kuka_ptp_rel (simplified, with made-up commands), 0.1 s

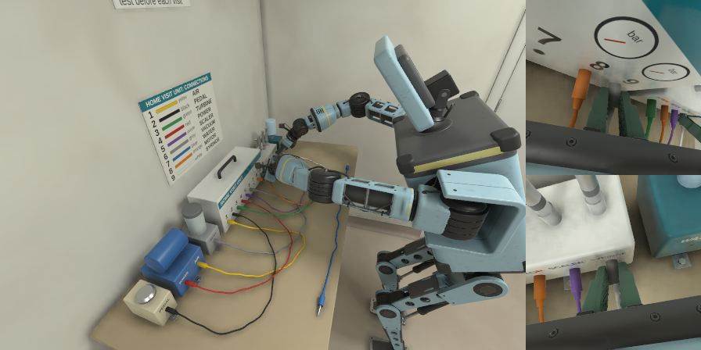R joints 125 41 -118 71 77 -38 -139, 735 -354 48, 63 -1 -78, 0 -100 1, 14. L joints 115 -6 -111 46 75 -27 -98, 733 -112 46, 64 -44 -64, -1 -83 56, 14. Torso joints 400. Base. Camera 305 816 729, 35 -75 -56, -93 -37 -9

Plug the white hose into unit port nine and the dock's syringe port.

R: PTP_REL {A1 -0.04, A2 -0.07, A3 0.02, A4 -0.11, A5 0.06, A6 0.00, A7 -0.07}
R: GRIP(0.0)
L: PTP_REL {A1 -0.06, A2 -0.03, A3 0.06, A4 -0.16, A5 0.15, A6 0.01, A7 -0.24}
L: GRIP(0.0)
